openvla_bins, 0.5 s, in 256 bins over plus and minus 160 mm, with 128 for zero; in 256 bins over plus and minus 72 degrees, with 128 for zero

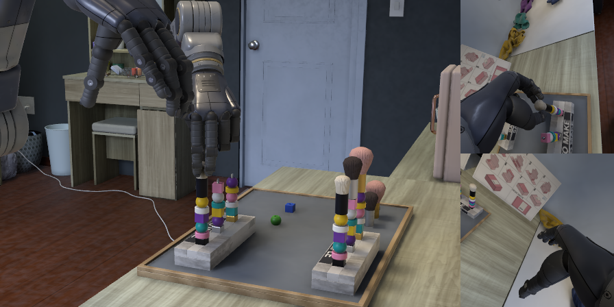R -102 -57 708, -1 98 22, 92 9 -37, 96, tips 15 -12 123, 21 106 124, 4 106 125, -13 107 122, -28 104 102. L -44 16 989, -1 97 22, -20 -22 95, 19, tips 15 -30 124, 24 -64 125, 6 -64 125, -10 -40 66, -22 -39 60. Base. Camera 1198, 1 -98 -22

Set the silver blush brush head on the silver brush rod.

128 128 128 128 128 128 255 128 128 128 128 128 128 128 128 128 128 128 128 128 128 128 128 128 128 128 128 128 2 129 120 126 128 134 127 128 134 127 128 129 127 128 128 127 128 128 128
